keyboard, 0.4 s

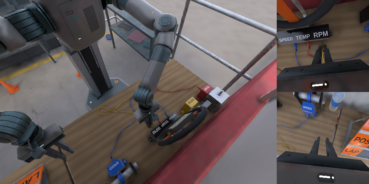R -319 582 56, 16 97 -17, -74 0 -68, 25. L 49 709 221, 14 97 -18, -79 0 -62, 11. Base. Camera 763, -2 85 53, 100 2 0

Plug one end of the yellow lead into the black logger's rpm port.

L> d5 r1 s9 e1 j1 x11
